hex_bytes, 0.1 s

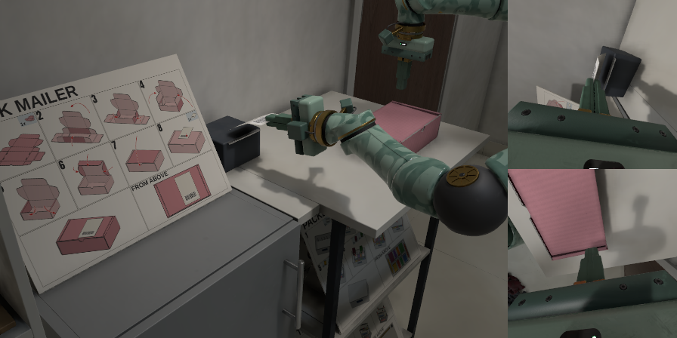R 371 417 1187, 0 100 1, -75 0 66, 0. L 38 412 951, -72 17 68, 13 98 -12, 0. Base. Camera 542, 0 49 87, 100 1 0

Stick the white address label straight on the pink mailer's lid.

800800800800800800FFF8F980F78A7FC7DE7FEFFF800800800
